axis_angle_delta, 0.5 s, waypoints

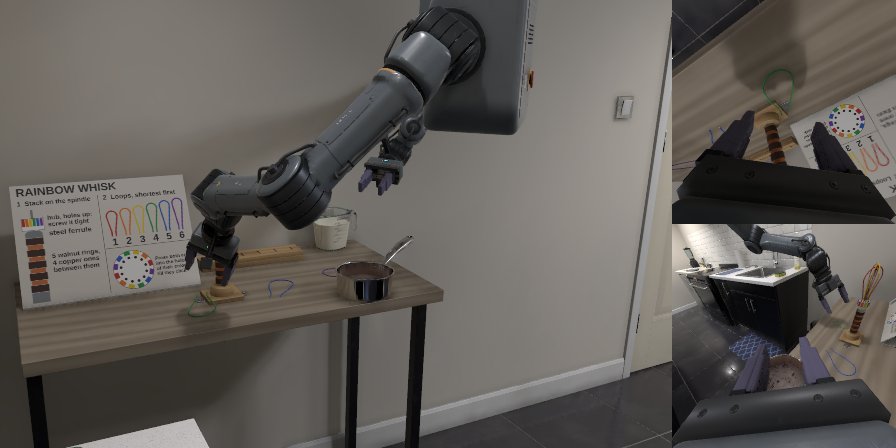R 288 -249 256, 7 96 -29, 100 -5 7, 43. L 562 117 110, 41 -39 -82, 91 18 37, 80. Base. Camera -174 1382 617, 31 -91 -26, -94 -33 2

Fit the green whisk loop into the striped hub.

right position: 0.0 0.0 0.0
left position: 0.9 -2.3 -3.6; rotation: -0.32 0.69 0.66 36.9; gripper: 4.0
base: 0.0 0.0 0.0
